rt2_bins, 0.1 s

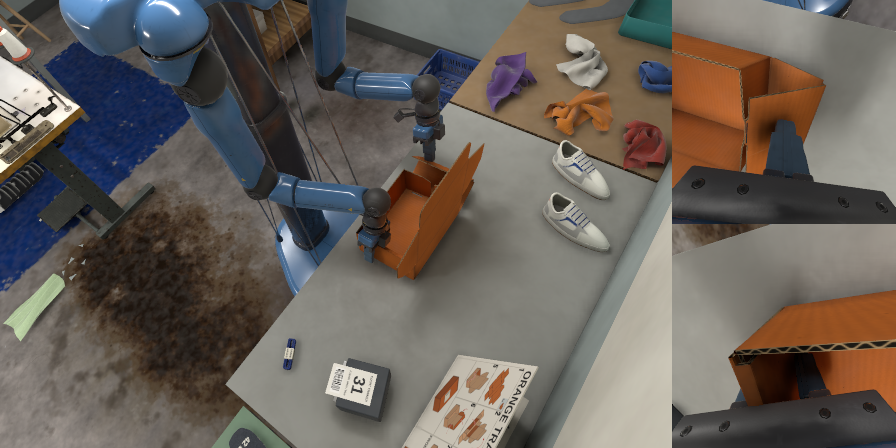R 384 -127 851, 1 -22 -97, -4 97 -22, 27. L 367 204 946, 21 -19 -96, -5 98 -21, 0. Base. Camera 805 -537 2030, -42 31 -85, 77 62 -15

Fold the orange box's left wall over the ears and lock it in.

0 128 128 128 128 128 128 195 129 112 131 139 125 128 255 128 128 128
